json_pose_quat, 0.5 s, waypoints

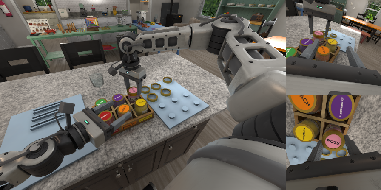R 466 -244 101, 1 -2 -100, 94 33 0, 59. L 360 -121 140, 27 -95 -14, -96 -27 0, 77. Base. Head -35 42. Camera 109 -48 426, 61 -43 -66, -58 -82 0
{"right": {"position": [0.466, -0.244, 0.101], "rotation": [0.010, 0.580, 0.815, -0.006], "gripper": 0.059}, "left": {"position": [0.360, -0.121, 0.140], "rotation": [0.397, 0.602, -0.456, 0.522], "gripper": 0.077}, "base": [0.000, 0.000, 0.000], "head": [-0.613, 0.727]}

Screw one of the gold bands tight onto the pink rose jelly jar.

{"right": {"position": [0.465, -0.244, 0.088], "rotation": [0.010, 0.581, 0.814, -0.006], "gripper": 0.074}, "left": {"position": [0.359, -0.121, 0.140], "rotation": [0.398, 0.601, -0.456, 0.522]}}
